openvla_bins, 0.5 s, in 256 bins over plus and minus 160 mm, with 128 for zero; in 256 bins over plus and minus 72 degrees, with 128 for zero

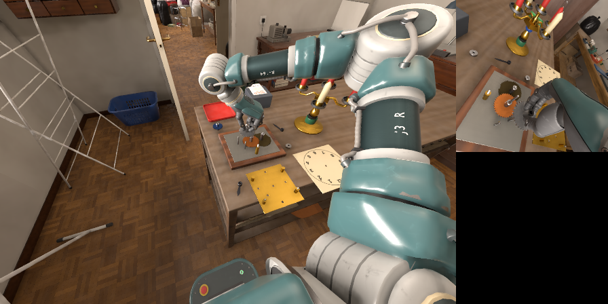R 71 -89 546, 0 64 77, 99 -10 8, 7, tips 15 34 124, 24 57 125, 6 56 125, -10 43 55, -22 42 51. Base. Head -20 50. Camera 1353, 0 -64 -77

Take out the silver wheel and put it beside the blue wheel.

117 90 137 128 115 113 0 128 128 128 128 128 128 128 128 128 128 128 128 128 128 128 128 128 128 128 128
